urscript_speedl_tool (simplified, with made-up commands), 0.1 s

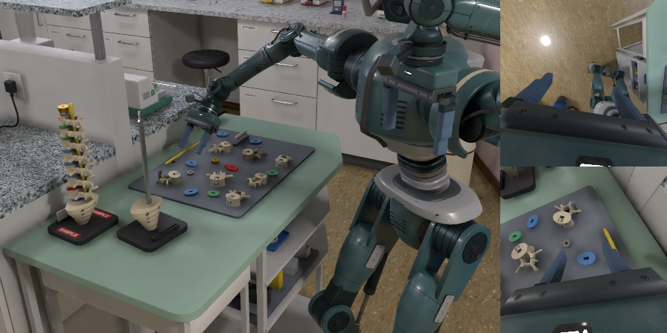R -208 768 1717, -44 73 -51, -76 -1 65, 66. L 257 378 880, 0 100 0, -46 0 89, 110. Base. Camera 1639, -1 44 90, 100 2 0

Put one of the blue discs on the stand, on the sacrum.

right: speedl(in_tool([-0.023, -0.002, 0.027, 0.00, 0.00, 0.00]), a=5)
right: rq_move(101)
left: speedl(in_tool([0.000, 0.000, 0.000, 0.00, 0.00, 0.00]), a=5)
left: rq_move(0)
set_base([0.000, 0.000, 0.00])
